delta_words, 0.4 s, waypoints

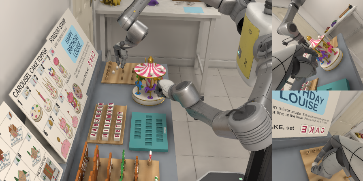R -54 741 1480, -1 100 0, -61 0 79, 3, tips 16 37 135, 17 63 137, 7 48 73, -11 45 64. L 128 759 1192, -28 89 35, 26 42 -87, 0, tips 27 -85 102, 31 -119 131, 5 -44 70, -10 -41 63. Base. Camera 1768, 2 51 86, 100 -3 0

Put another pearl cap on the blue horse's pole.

R right 66 up 64 near 87 ccw 17 tipright 1 close 3t501510497i502489497m500500498r500501498 L right 0 tipaway 0t500500500i500500500m500501499r500501500 B499500500
